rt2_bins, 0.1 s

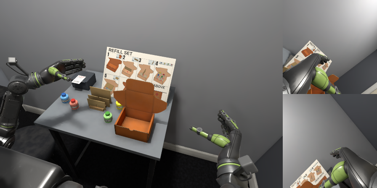R 372 -461 1109, 72 68 -9, 69 -72 9, 96, tips 15 -12 123, 21 106 124, 4 106 125, -13 107 122, -28 104 102. L 465 72 1132, 7 -99 8, -99 -8 -10, 96, tips 15 12 123, 21 -106 124, 4 -106 125, -13 -107 122, -28 -104 102. Base. Camera -14 -337 1506, 73 19 -65, 28 -96 3

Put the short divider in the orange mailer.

0 141 143 129 126 132 135 0 128 128 128 128 128 128 128 128 128 128 128 128 128 128 128 128 128 128 128 128 128 0 128 128 128 128 128 128 128 128 128 128 128 128 128 128 128 128 128 128
